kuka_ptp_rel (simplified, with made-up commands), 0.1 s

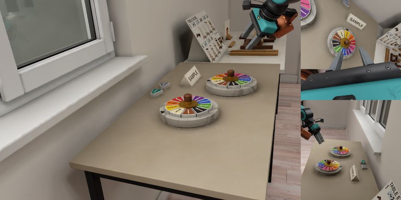R joints 44 -16 117 1 38 113, 479 -393 206, 48 -43 -77, 22 -78 58, 50. Camera 551 712 447, 26 -89 -38, -97 -24 -10

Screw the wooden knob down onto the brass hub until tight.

END
